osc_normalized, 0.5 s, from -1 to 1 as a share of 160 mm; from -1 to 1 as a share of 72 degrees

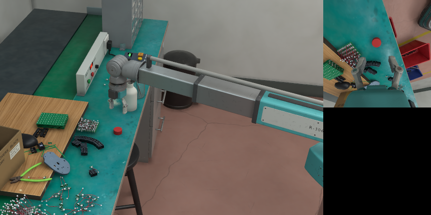R 445 -783 116, 0 1 -100, -35 94 1, 52. Camera 1305 529 1156, -53 -65 -55, -79 61 5

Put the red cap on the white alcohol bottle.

[0.000, 0.000, -0.313, 0.000, 0.000, 0.000, -0.47]
